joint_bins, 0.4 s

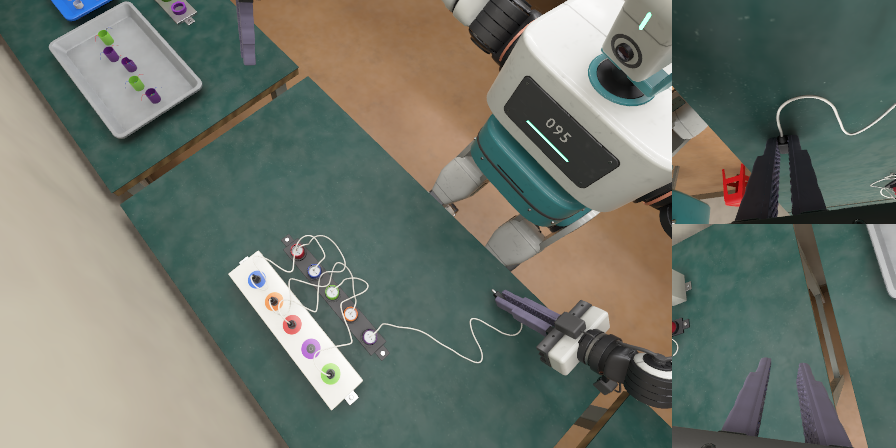R joints 128 78 -106 71 -70 94 -166, 478 -518 971, 33 30 -89, -21 -90 -38, 30. L joints 87 97 -101 135 -60 51 -62, 297 201 797, 8 -70 -70, 99 12 0, 11. Torso joints 215. Base. Camera 639 80 1562, -17 -28 -95, -83 55 -1

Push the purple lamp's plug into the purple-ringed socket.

128 128 128 128 128 128 128 59 140 119 149 134 118 149 154 0 128 128 128 128
